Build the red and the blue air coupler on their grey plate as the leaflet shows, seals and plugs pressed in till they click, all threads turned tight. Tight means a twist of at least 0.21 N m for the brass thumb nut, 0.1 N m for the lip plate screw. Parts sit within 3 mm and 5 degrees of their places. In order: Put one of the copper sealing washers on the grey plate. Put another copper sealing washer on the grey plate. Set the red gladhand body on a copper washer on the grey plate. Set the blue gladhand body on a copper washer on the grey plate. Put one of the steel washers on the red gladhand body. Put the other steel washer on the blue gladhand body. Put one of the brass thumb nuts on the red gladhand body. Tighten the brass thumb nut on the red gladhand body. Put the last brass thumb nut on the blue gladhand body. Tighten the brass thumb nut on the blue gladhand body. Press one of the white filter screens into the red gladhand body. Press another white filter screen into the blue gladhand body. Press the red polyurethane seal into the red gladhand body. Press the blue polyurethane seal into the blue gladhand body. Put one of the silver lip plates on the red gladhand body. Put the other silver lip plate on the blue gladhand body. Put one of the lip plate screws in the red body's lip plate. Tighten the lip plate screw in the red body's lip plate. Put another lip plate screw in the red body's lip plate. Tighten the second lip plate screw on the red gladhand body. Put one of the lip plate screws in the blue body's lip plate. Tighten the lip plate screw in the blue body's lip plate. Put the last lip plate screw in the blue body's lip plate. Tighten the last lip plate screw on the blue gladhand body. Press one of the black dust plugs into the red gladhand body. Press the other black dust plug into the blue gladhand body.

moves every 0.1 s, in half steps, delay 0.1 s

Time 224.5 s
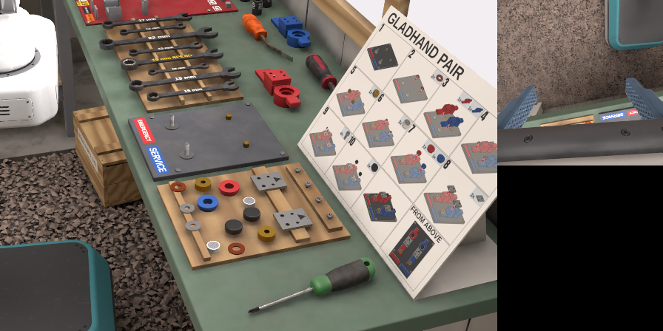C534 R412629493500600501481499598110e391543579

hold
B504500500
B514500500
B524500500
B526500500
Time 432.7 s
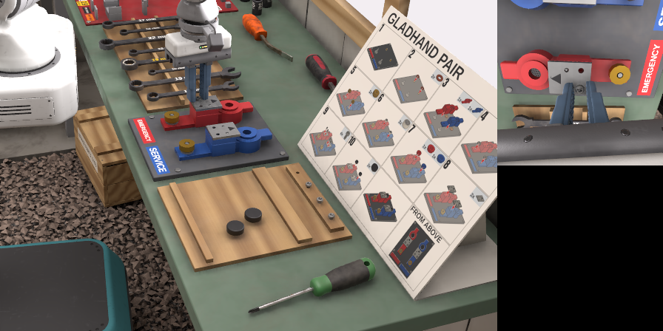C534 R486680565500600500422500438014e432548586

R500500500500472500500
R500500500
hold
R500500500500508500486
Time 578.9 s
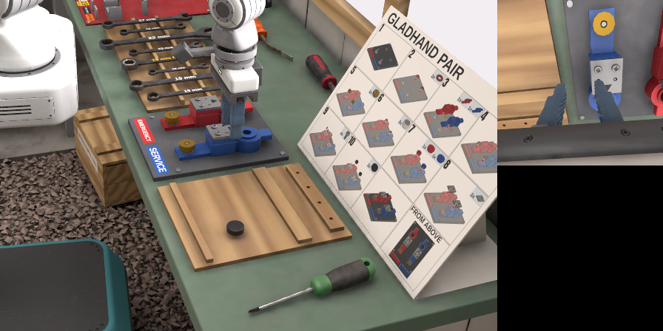C534 R502675525500600501467499595034e443560566

R504500393
R504500393498500500500
R504500393
R504502395
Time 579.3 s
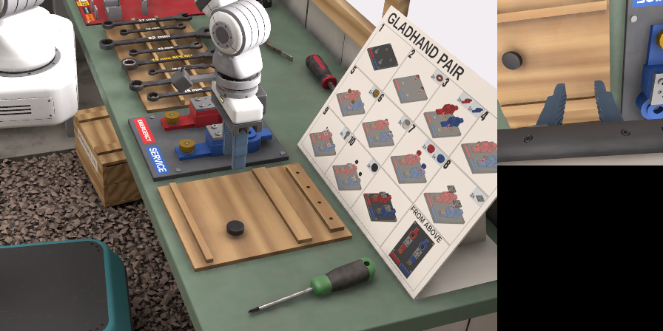C534 R503675506500600501467499595034e445566557

R504516401
R504532411
R502544444
R501544477
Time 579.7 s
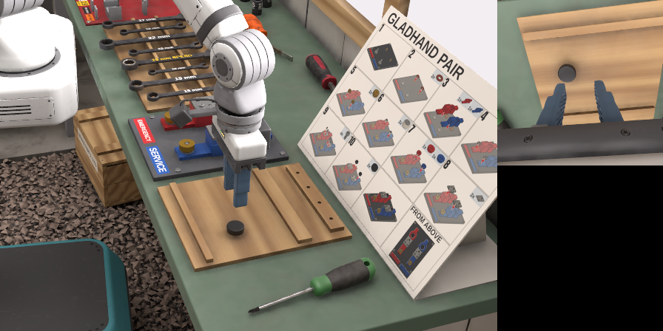C534 R504680483500600501467499595034e449579543

R500530498
R500514502
hold
hold
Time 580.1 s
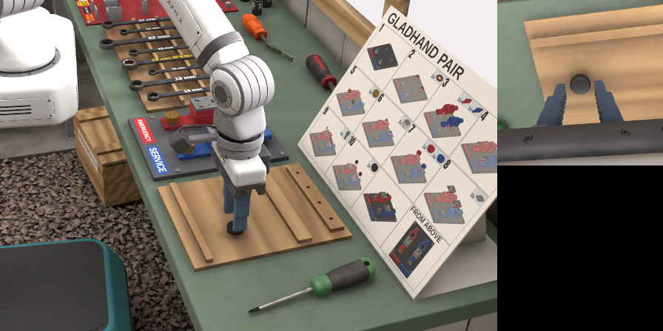C534 R504685482500600501467500595034e449581541

hold
R500506500
R500512500
R500520500
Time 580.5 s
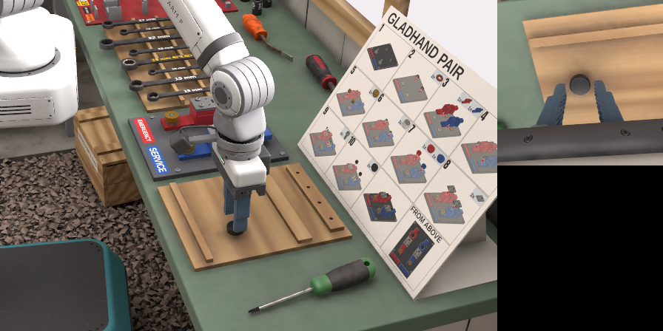C534 R504686482500600500467500595034e450581541

R500522500
R500514500
hold
R500500500
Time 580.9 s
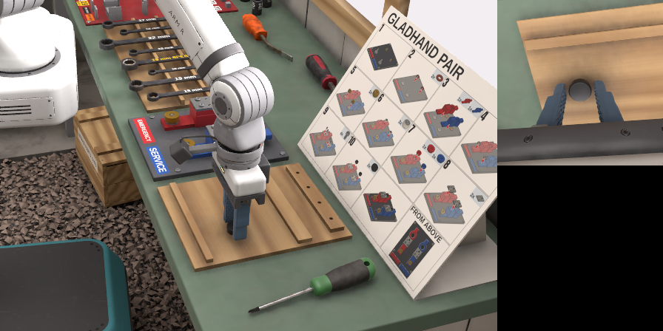C534 R505690482500600500467500595034e450583540

R500500500500500500475
hold
hold
hold
hold
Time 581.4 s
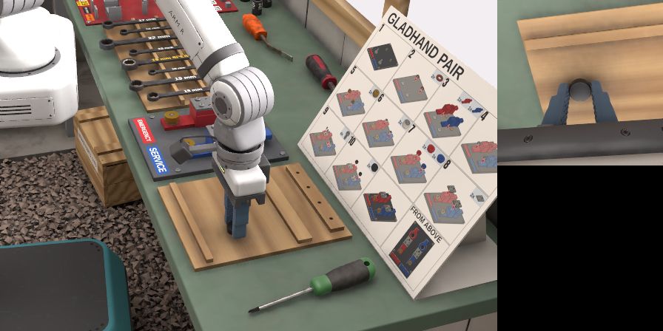C534 R505690482500600500467500595026e450583540

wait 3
R500488500
R498472502
R500442508
R501420522
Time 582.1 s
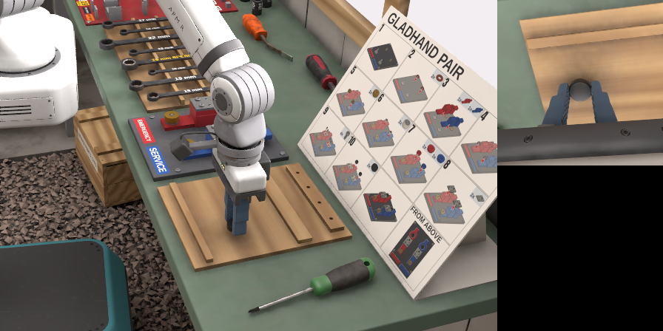C534 R504686482500600500467500595026e449580542

R503430554
R506458587
R510482606
R509494611
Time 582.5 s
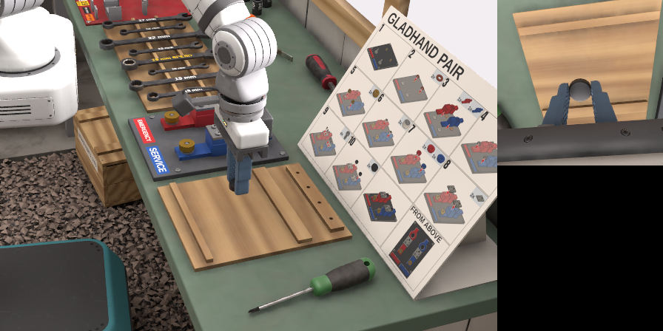C534 R506674495500600500467500595026e446569553

R509500611
R509500611
R510500612
R510500612
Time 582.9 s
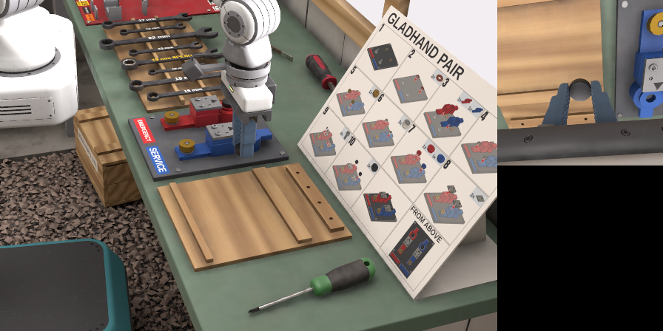C534 R507673519500600500467500595026e445561566

R509504611
R507512601
R504526569
R503536534
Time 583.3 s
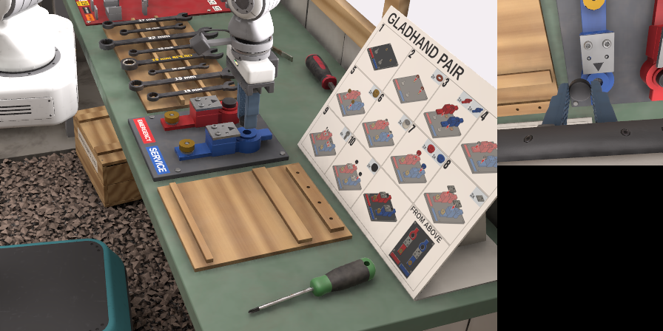C534 R509675539500600500467500595026e445558574

R501530512
R501516504
R500504500
hold
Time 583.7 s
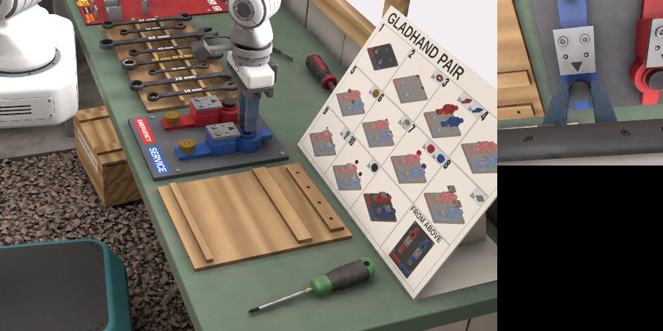C534 R509680543500600500467500595026e447559574

hold
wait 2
R500500500
R500502500
R500506500
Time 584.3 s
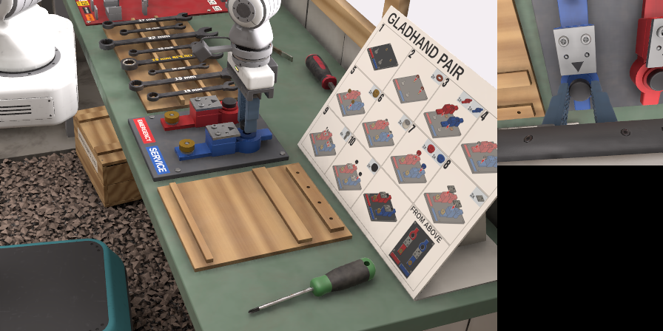C534 R509681543500600500467500595026e448559574

R500508500
R500510500
R500512500
R500512500
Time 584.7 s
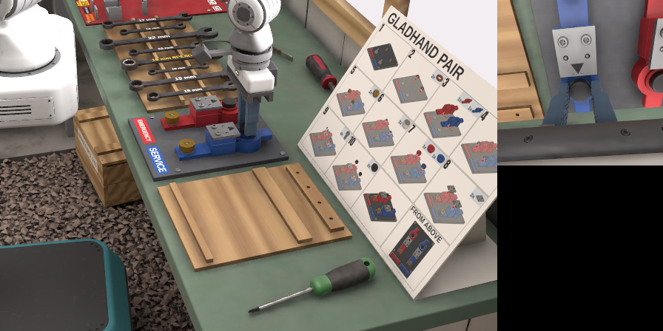C534 R509683543500600500467500595026e449560574

R500512500
R500516500
R500520500
R500526500
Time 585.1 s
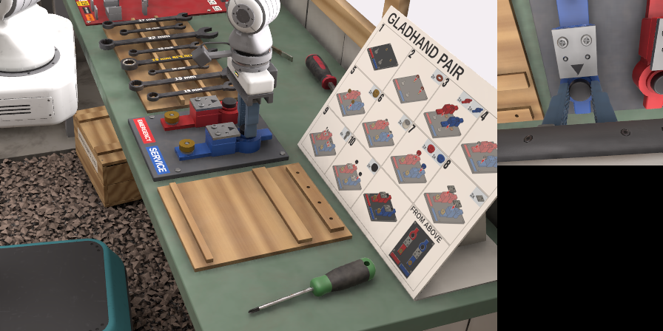C534 R509683543501600500467500595026e449560574

R500528500
R500528500
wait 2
R500514500
R500504500500500502510
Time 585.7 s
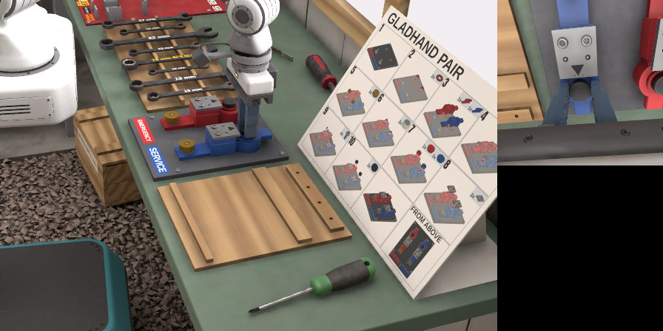C534 R509683543501600500467500595026e449561573

R500500500500500500508
R500500500500500500500
hold
R500498500
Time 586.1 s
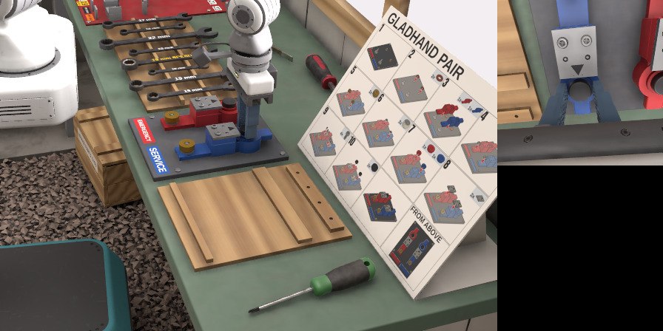C534 R509683543500600500467500595034e449560574

R500488500
R498472500500500500526
R495440503
R487412507
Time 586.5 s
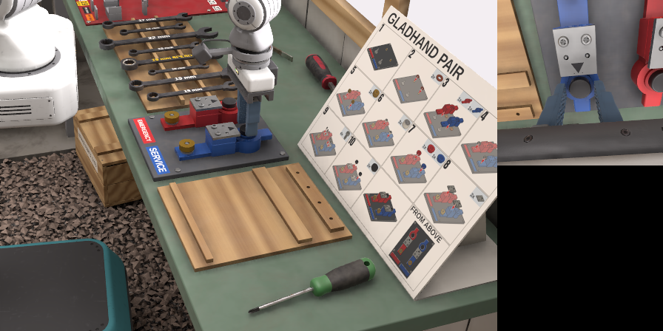C534 R509679543500600500467500595040e446558575

R470400514
R459404519
R463422518
R472446514
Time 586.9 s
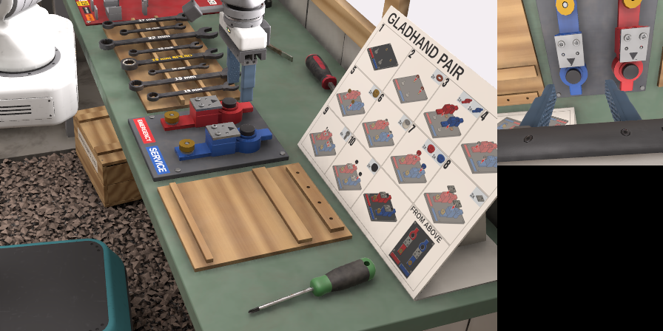C534 R503659546501600500467500595060e432549582

R487474507
R497492503
R500500500
hold
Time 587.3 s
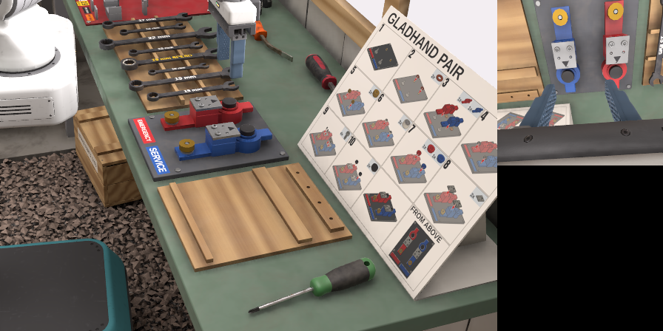C534 R500654548500600500467500595060e429548584

hold
hold
hold
hold
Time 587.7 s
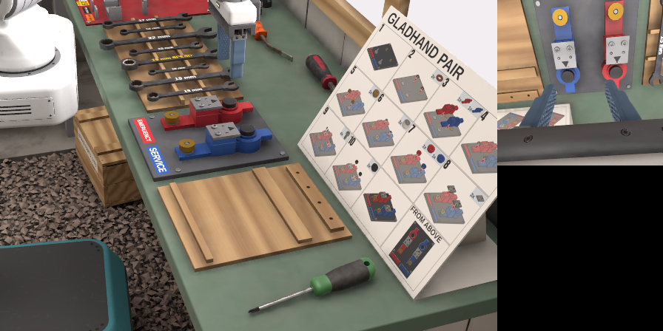C534 R500654548500600500467500595060e429548584

hold
hold
hold
hold
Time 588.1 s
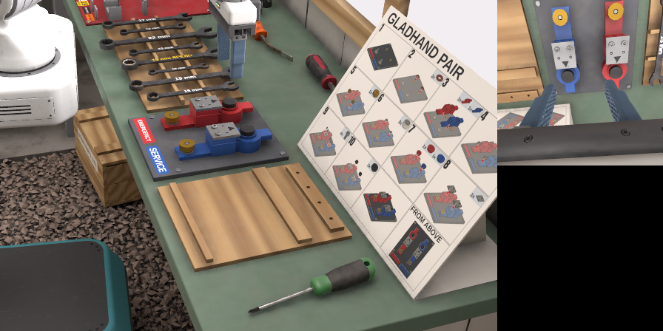C534 R500654548500600500467500595060e429548584

done
